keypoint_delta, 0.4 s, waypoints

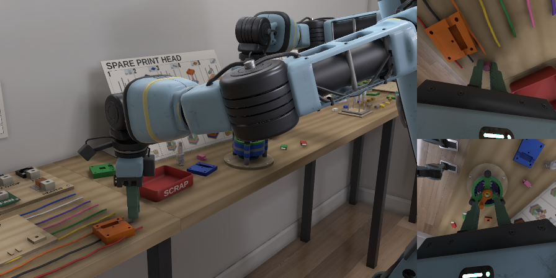R 111 289 1150, -1 100 -2, -100 -1 -4, 31. L -152 410 819, -1 100 0, -7 0 100, 15. Base. Camera 429, 0 30 95, 100 0 0

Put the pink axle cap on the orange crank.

R510450515494501524507501479 L516415520501500486499500516 B500500500
